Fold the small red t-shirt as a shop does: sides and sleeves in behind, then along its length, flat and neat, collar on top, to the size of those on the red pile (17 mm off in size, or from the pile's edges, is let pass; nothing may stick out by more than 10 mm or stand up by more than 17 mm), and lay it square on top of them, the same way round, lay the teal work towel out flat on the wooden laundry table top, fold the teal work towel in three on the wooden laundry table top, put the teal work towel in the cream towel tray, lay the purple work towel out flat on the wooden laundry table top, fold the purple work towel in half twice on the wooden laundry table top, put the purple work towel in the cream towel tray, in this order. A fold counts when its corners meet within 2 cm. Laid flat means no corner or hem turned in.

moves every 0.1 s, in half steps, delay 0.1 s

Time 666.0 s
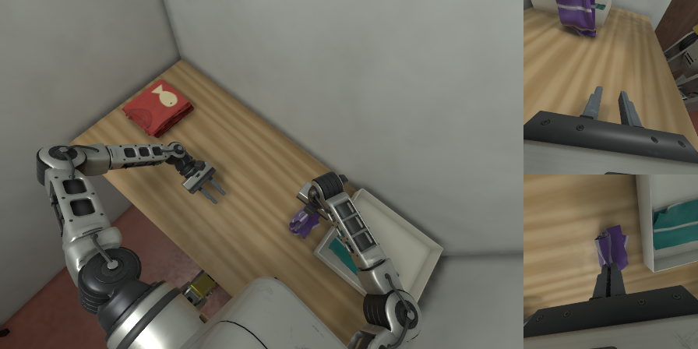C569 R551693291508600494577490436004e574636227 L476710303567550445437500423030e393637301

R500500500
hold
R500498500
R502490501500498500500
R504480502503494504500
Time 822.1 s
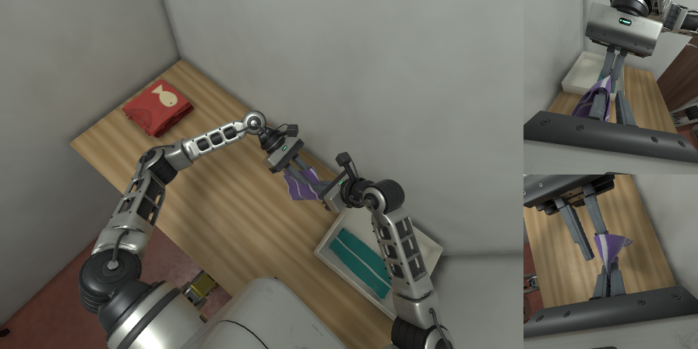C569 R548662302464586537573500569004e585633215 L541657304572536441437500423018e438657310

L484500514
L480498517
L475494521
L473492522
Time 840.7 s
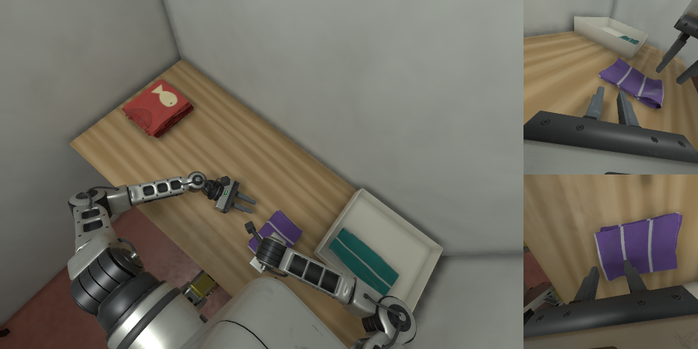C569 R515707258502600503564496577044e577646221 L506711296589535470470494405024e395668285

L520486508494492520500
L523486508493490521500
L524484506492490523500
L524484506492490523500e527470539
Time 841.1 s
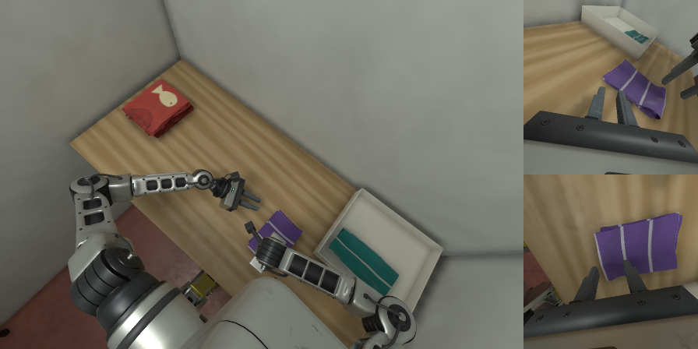C569 R515707258502600503564496577044e577646221 L510709298585545473477487404021e397662293

L526486507493490526500
L526486507492488528496
L527488505492488528500
L528490503491488529500
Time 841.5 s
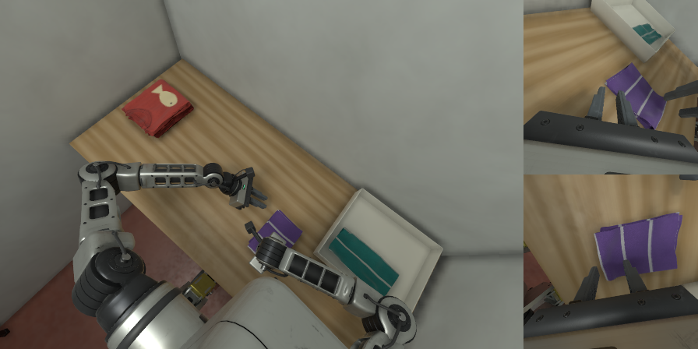C569 R515707258502600503564496577044e576646221 L516705299576561477489478403018e404657301

L530490500490486528500
L528492499491486529497
L527494496490486531500
L526494493490486531500
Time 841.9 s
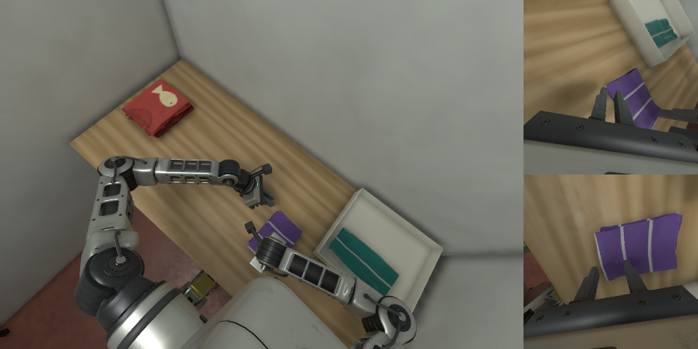C569 R515707258502600503564496577044e576646221 L521703299565573479502471404014e415658306

L525496491490486531500
L523500490490488531496
L524502488491488529500
L525504486491486529500
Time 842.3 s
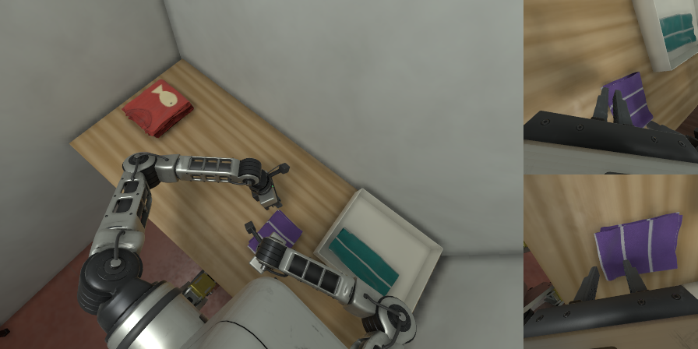C569 R515707258502600503564496577044e576646221 L528702298546586479521467408010e430659309

L526504484490486531500
L526504484490488531500
L524506484491488529500
L524508484492488528497
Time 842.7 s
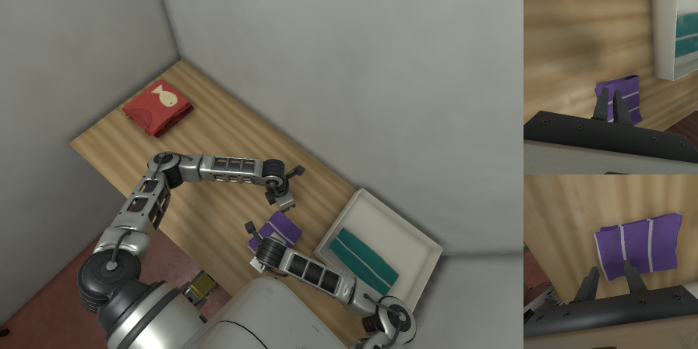C569 R515707258502600503564496577044e576646221 L532703295530593477535467413010e446658309

L524510484492490528500
L526510484493490526500
L525510482493490526500
L523512483494490524500
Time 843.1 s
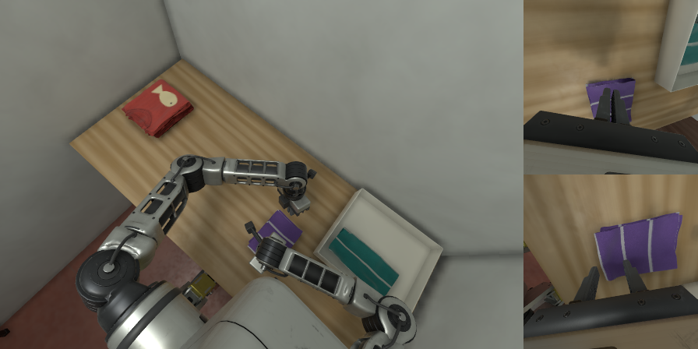C569 R515707258502600503564496577044e576646221 L539705291510596472551471419004e461657306

L522512484495490522500
L522512484493490521497
L520512483494492520500
L519512485495492518500
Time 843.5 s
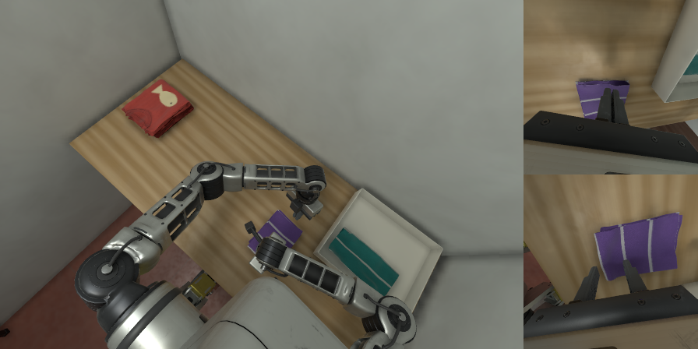C569 R515707258502600503564496577044e576646221 L544708287495595468561477424000e474655301

L518512487496492516500
L515512488496494516500
L515512488497494514500
L515508490496494512500
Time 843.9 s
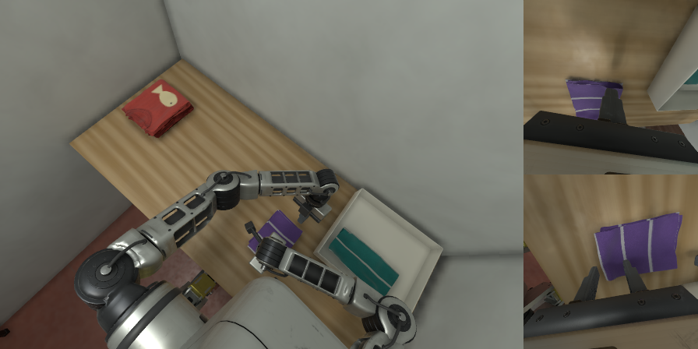C569 R515707258502600503564496577044e576646221 L547711284485592464568483429000e485653294

L507504495
hold
L500502500502500501500
hold
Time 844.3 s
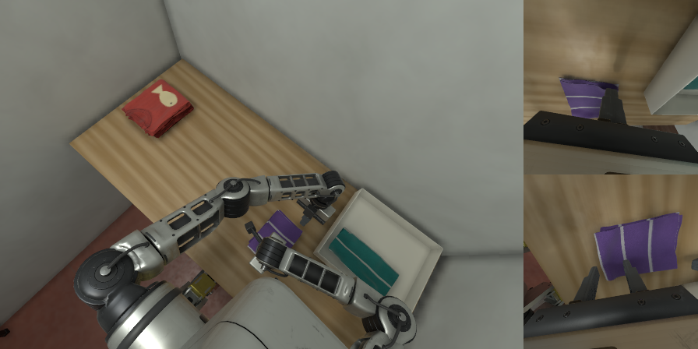C569 R515707258502600503564496577044e576646221 L549712283481590462571486431000e490652290

hold
L494500495
L490500488503500499500
L486502484504498500500
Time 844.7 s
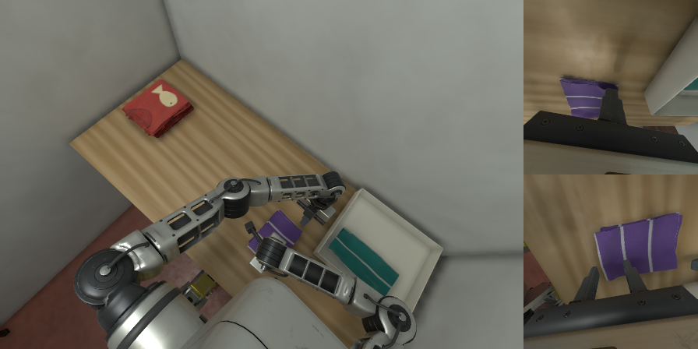C569 R515707258502600503564496577044e577646221 L549712282480591462571486431000e489652290

L485504481504498500500
L487506482504498500500
L489508483506498501500
L492510485506498501500
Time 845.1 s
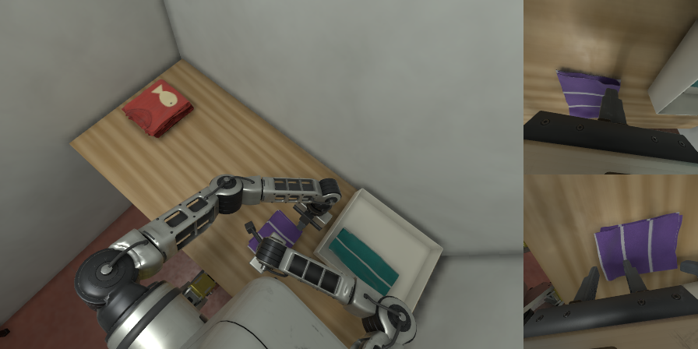C569 R515707258502600503564496577044e577646221 L546713278481592465572489431000e485655293

L497512489506498501500
L500518491504496500500
L504524493503496499500
L505524494503498499500
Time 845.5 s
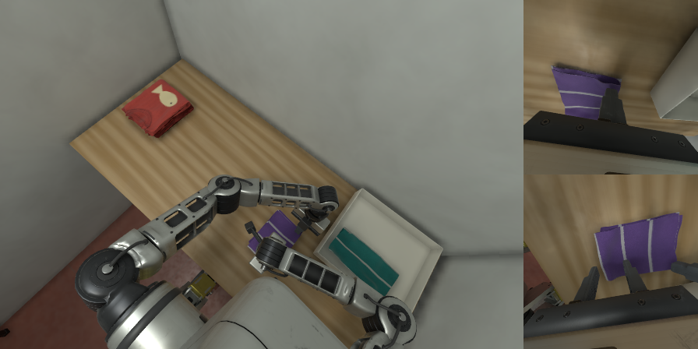C569 R515707258502600503564496577044e577646221 L545715276481593469573492432000e483657293

L505520494
L505514494
L503512495
hold
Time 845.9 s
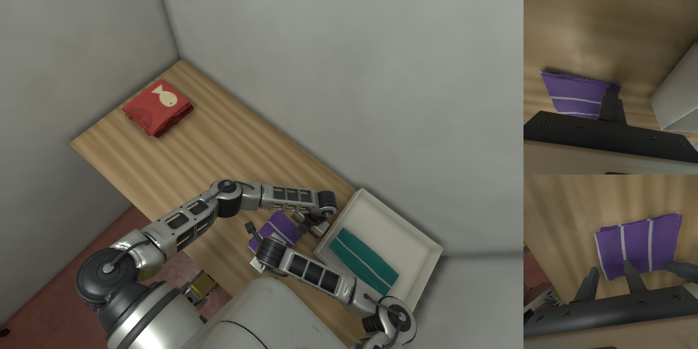C569 R515707258502600503564496577044e577646221 L546720274482594470574493433000e485658291

hold
L500504500
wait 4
L501506498
L501510498
hold
